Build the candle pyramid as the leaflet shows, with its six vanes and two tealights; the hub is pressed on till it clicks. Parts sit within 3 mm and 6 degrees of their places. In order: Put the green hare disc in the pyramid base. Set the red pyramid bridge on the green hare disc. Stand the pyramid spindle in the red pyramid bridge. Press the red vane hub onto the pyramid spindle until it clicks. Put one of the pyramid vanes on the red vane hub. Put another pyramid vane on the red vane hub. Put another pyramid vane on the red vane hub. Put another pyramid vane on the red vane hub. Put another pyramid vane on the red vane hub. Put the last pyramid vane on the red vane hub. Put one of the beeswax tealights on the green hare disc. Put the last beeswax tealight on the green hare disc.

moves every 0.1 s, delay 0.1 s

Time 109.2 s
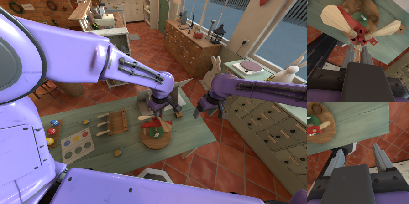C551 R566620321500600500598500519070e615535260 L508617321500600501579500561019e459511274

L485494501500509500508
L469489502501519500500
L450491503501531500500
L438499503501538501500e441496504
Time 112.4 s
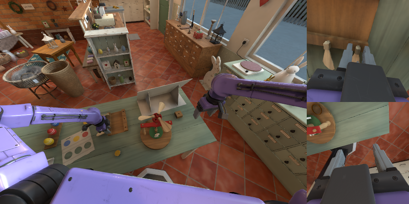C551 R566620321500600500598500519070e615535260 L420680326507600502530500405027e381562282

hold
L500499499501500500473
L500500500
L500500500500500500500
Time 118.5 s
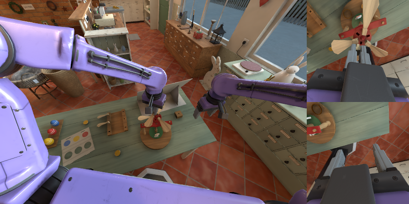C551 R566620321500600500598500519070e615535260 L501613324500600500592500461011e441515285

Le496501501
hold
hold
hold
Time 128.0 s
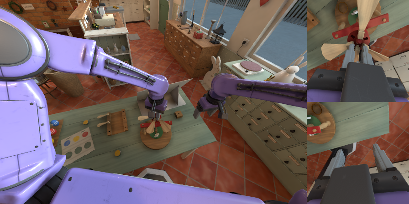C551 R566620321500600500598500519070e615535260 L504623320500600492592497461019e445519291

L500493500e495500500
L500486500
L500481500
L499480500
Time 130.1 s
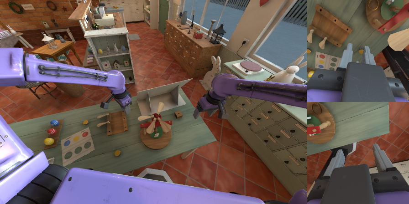C551 R566620321500600500598500519070e615535260 L460625332501600498568498426027e405527286

L446534514503515499500e463532493
L447536514502514499500e467533493
L449538513502514499500e471535493
L450541513502513499500e474536493
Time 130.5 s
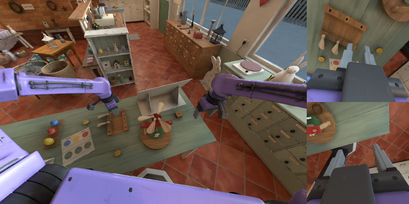C551 R566620321500600500598500519070e615536260 L441637337504600500553498415027e391539283

L453544512502513499500e479535495
L455546512502512499500e484535499
L460550510502511499500e490533504
L466551508501509500500e495527507
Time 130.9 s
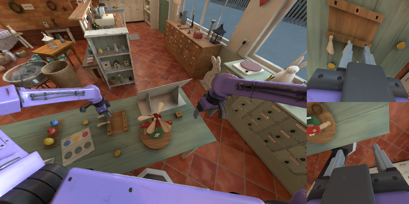C551 R566620321500600500598500519070e616535260 L424652341506600501538499408027e383552281

L477548505501506500500
L487540503
L495525502
hold
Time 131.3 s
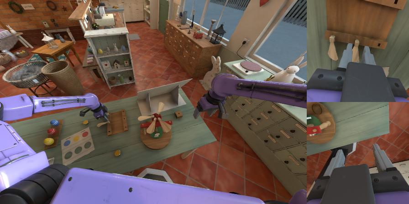C551 R566620321500600500598500519070e616535260 L415670343507600501530499405027e383561285

L500502501501500500500
hold
hold
L501510500
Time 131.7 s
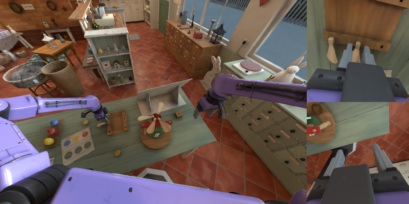C551 R566620321500600500598500519070e615535260 L414672344507600502530500404027e383562286

L501519499
L501523499
L500519499
L500511500
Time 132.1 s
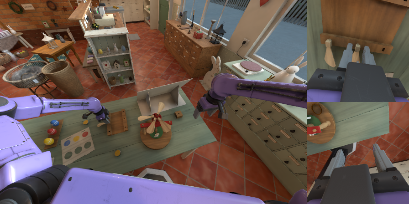C551 R566620321500600500598500519070e615535260 L415678343507600502530500405027e385563289

L500505500
hold
L500500500500500500473
hold
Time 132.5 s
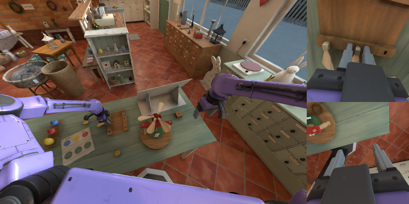C551 R566620321500600500598500519070e615535260 L415681343507600502530500404027e386565291

hold
hold
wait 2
L500488500
L501475500500501500500e491490486
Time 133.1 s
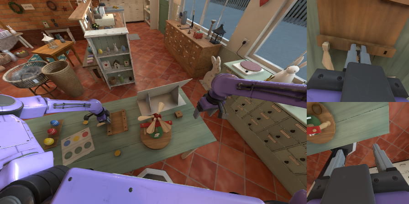C551 R566620321500600500598500519070e615535260 L415680343507600502530500404011e386564290

L507460498500503500500e488485480
L515451495500507500500e489483479
L526447492500511501500e494479483
L534448490499514501500e499478489
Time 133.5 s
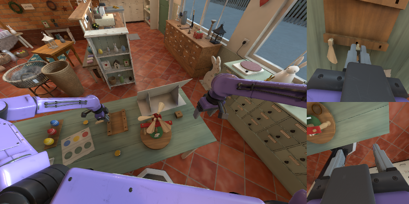C551 R566620321500600500598500519070e616535260 L418666343507600502525501403011e382558283

L540450488499516501500e505476495
L543452487499518501500e508475498
L545454487499519501500e511476502
L546455486499519501500e514477504
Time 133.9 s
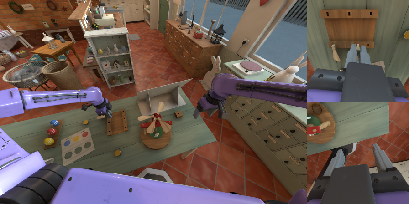C551 R566620321500600500598500519070e615535260 L430650339506600501508501400011e383552281

L547456486499520501500e517476506
L548457486500520501500e519475507
L549458485500521501500e522475508
L550459485500521501500e525475509
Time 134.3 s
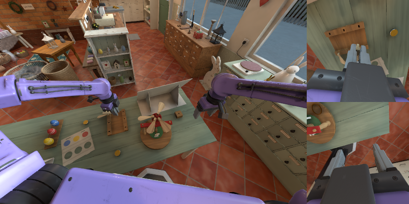C551 R566620321500600500598500519070e615535260 L449632334504600500481501402011e391541284

L551461485500521501500e527477510
L552462485500521501500
L552464485500522501500
L553466485500522501500
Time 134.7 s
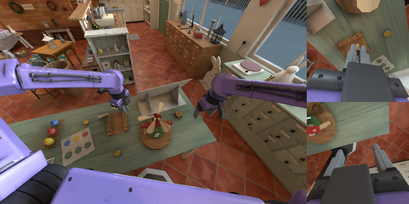C551 R566620321500600500598500519070e615535260 L467618329502600500456500410011e401532287

L554469484500522500500
L555474484500522500500
L554484485500523500500e537493515
L550496486500521500500e537499518
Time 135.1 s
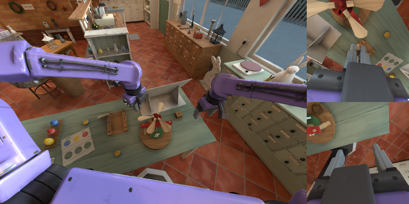C551 R566620321500600500598500519070e615535260 L484608324500600500436500424011e411527290

L537512490500516500500
L521523494
L508521498501504499500
hold
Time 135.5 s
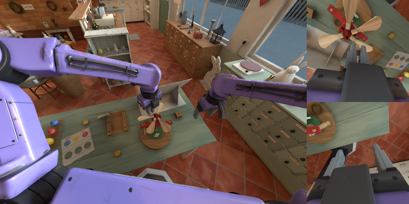C551 R566620321500600500598500519070e615535260 L498610320499600500421499439011e423527296

hold
hold
hold
L507504508
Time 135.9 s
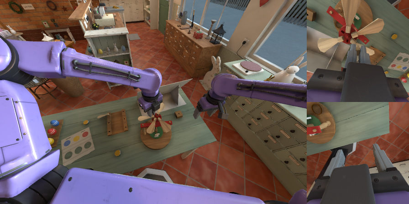C551 R566620321500600500598500519070e616535260 L499613320500600501420500440011e424528297

L512507515499500500500
L513509518
L511509515
L507509510
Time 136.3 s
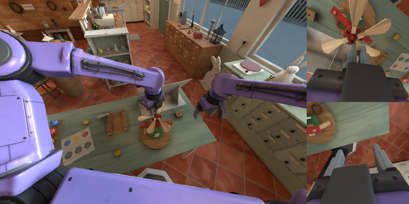C551 R566620321500600500598500519070e615535260 L502615324500600499420499440011e427530300

L504510505
L501510501
L500509500
L500506500
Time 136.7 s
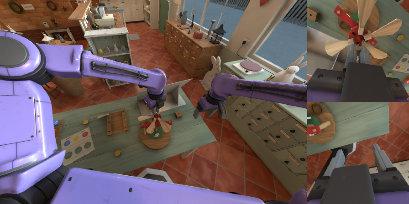C551 R566620321500600500598500519070e615535260 L504619326500600500420500440011e430532302

hold
hold
hold
L500501500
L499503500
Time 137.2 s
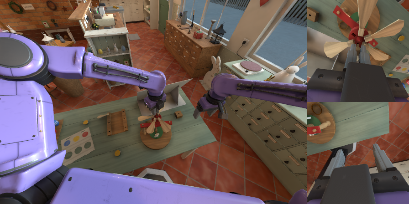C551 R566620321500600500598500519070e615535260 L504620326500600500420500440011e430532302

L499505500
L499505500
L500504500
hold
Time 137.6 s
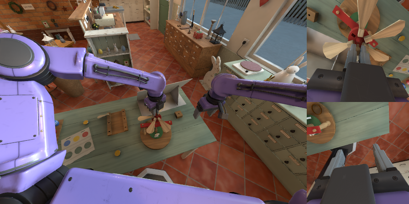C551 R566620321500600500598500519070e615535260 L503622326500600500420500440011e431532302

hold
hold
L500502500
L500503500500500500510
L500503499500500500508
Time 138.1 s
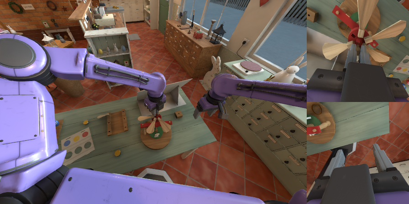C551 R566620321500600500598500519070e615535260 L504622326500600500420500440011e431533303

hold
hold
L500499500
L500493500e497501500
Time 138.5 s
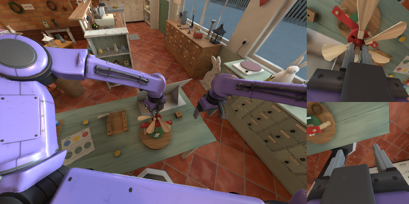C551 R566620321500600500598500519070e615535260 L504623326500600500420500440019e431533303

L500486500
L500481500
L499480500
L500486500
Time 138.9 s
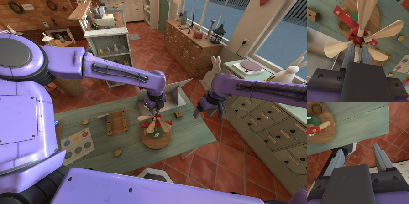C551 R566620321500600500598500519070e615535260 L504619326500600500420500440019e430532302

L500493500
hold
hold
hold
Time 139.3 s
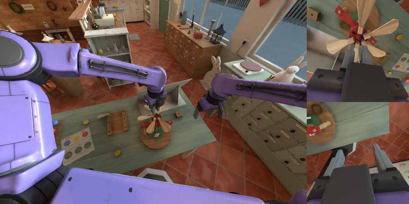C551 R566620321500600500598500519070e615535260 L504616326500600500420500440019e429531301

L488493504500496500508
L474487509499491500500
L458492515499484500500
L447505519499481499500
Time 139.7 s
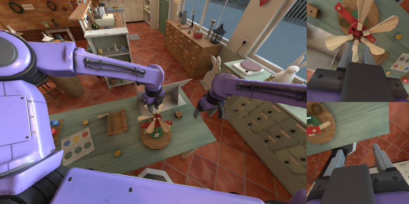C551 R566620321500600500598500519070e615535260 L498613328500600499424500434027e423530298

L442518521499479499500e460511491
L442524521499479499500e461515492
L443528521499479500500e465516493
L444529520500479500500e468517493
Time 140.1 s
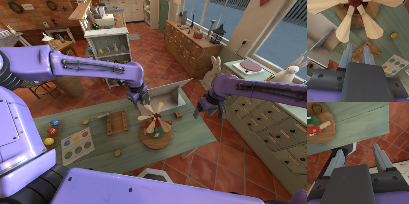C551 R566620321500600500598500519070e616535260 L478619336502600498444500417027e409534295

L445530520500479500500
L446532520500479500500
L446533520500480500500
L446534520500480499500
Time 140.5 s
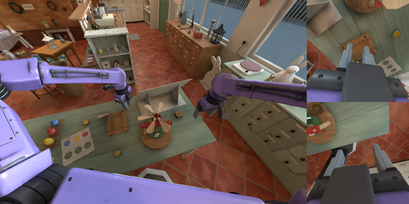C551 R566620321500600500598500519070e615536260 L460629342503600498465500406027e401539293

L447535520500481499500e479522495
L447536519500481499500e481524496
L448536519500481500500e485523498
L449537519500481500500e488523500
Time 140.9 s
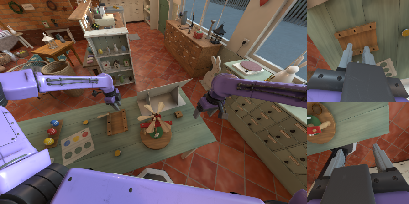C551 R566620321500600500598500519070e615535260 L441641349505600499488499401027e393547291

L450538519501481500500
L451540518501481499500
L453542518501482499500
L456543517501484500500
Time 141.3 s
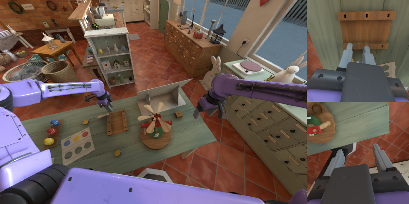C551 R566620321500600500598500519070e615535260 L423655356506600500512499401027e390555292

L467540513501488500500
L480535508501493500500
L492522504501497500500
hold
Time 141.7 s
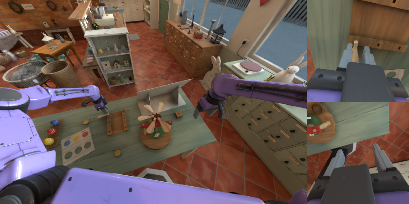C551 R566620321500600500598500519070e616535260 L410670361507600501529499404027e391564295

hold
hold
hold
L500510501
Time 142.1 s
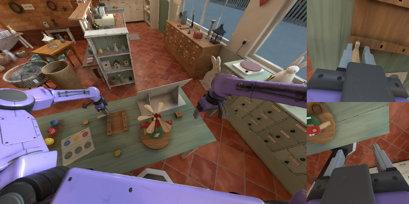C551 R566620321500600500598500519070e615535260 L409672361507600502529500404027e391565296

L501519501
L501523500
L501519500
L500511500
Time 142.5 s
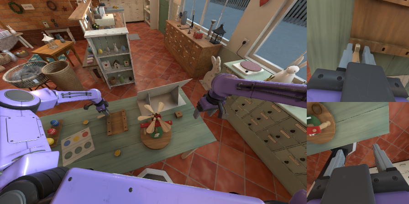C551 R566620321500600500598500519070e615535260 L409678361507600502529500404027e393568298

hold
hold
L500500500501500500473
hold
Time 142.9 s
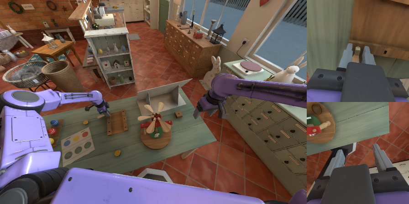C551 R566620321500600500598500519070e615535260 L409681361507600502529500404027e394569299

hold
hold
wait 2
L500489500
L501475499e492487491
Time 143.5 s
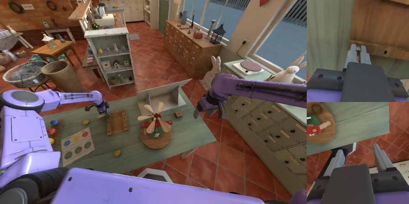C551 R566620321500600500598500519070e615535260 L409681361507600503529501404011e393569299

L506458498500505500500e488479485
L513448496499511500500e488476483
L523443492499522501500e491475484
L533443489499532501500
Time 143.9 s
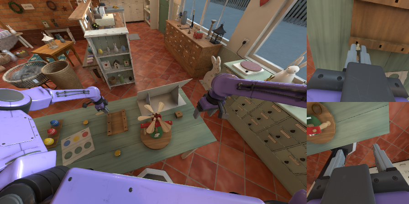C551 R566620321500600500598500519070e615535260 L411668361507600503524501403011e390563294

L540447487499539501500
L543452487499542501500
L543458486499543501500
L544461486499543501500e506487501
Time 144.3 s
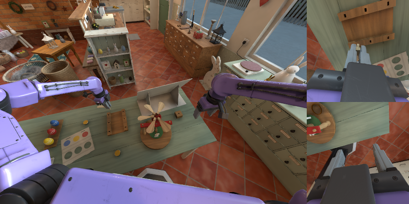C551 R566620321500600500598500519070e615535260 L424648357506600500481501402011e388554290

L543464486499543501500
L543466487500543501500
L543469487500543500500
L544470487500543500500
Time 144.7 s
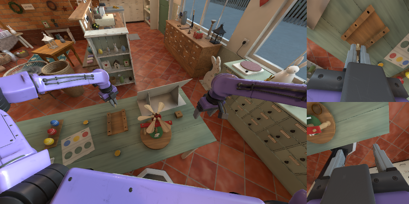C551 R566620321500600500598500519070e615535260 L439635352503600497433500426011e391550291

L544472486500542500500
L543473486501542500500e515492509
L542475487501542500500e515494510
L543476487500542500500e517495511
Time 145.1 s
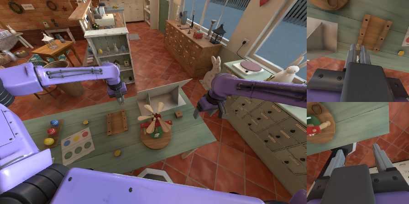C551 R566620321500600500598500519070e615535260 L457624346500600497403500477011e398545294

L543477487500542500500
L543478487500542499500
L543479487501542499500
L543481487501542499500
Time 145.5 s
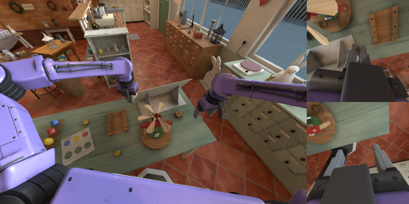C551 R566620321500600500598500519070e615535260 L472615342499600497405499530011e406542299

L543483487501542499500
L543484487500542499500
L543487487500542499500e526504515
L543489488500541499500e526507515
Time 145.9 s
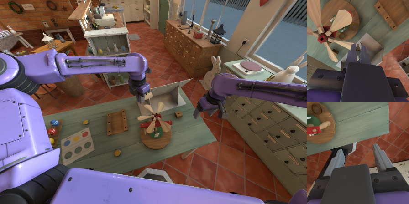C551 R566620321500600500598500519070e615535260 L486609338498600499429499570011e413541302

L542495488500540499500
L539502489500538498500
L530513491500529498500
L519521494500518499500
